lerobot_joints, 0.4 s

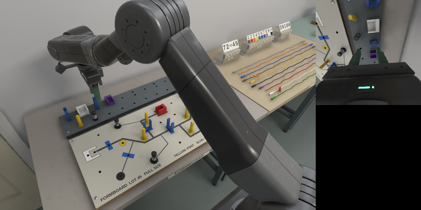R joints -21 59 46 0 75 112, 718 182 91, -1 0 -100, 100 -1 -1, 46. Torso joints 434. Base. Camera 100 306 591, 60 -41 -69, -55 -83 2
{"j1.pos": -20.9, "j2.pos": 59.3, "j3.pos": 45.9, "j4.pos": 0.1, "j5.pos": 75.0, "j6.pos": 111.6, "grip.pos": 42, "t1.pos": 433.8, "forward.pos": 0.0, "left.pos": 0.0, "turn_left.pos": 0.0}

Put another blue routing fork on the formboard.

{"j1.pos": -20.6, "j2.pos": 63.4, "j3.pos": 40.3, "j4.pos": 0.1, "j5.pos": 76.2, "j6.pos": 111.3, "grip.pos": 42, "t1.pos": 433.8, "forward.pos": 0.1, "left.pos": -0.1, "turn_left.pos": 0.0}
